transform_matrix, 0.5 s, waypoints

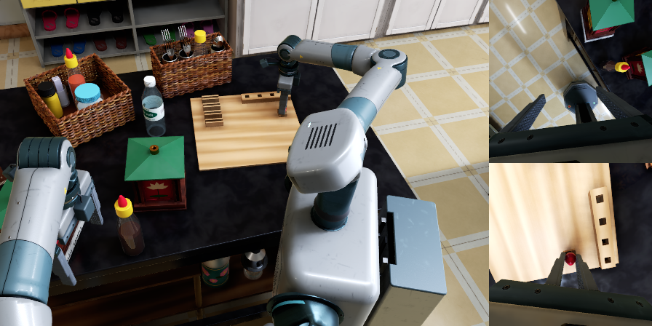R 184 -787 39, 0 0 -100, -4 -100 0, 26. L 514 95 378, 0 0 -100, 0 -100 0, 128. Base. Camera 152 528 1188, 8 -66 -75, -99 -17 4
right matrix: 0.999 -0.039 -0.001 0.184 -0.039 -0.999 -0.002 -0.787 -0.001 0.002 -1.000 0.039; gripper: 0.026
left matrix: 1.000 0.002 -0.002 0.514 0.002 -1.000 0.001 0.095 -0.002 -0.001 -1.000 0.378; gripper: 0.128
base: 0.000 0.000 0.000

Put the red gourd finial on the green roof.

right matrix: 0.999 -0.039 -0.001 0.228 -0.039 -0.999 -0.001 -0.731 -0.001 0.001 -1.000 0.107; gripper: 0.016
left matrix: 1.000 0.002 -0.001 0.514 0.002 -1.000 0.000 0.095 -0.001 0.000 -1.000 0.378
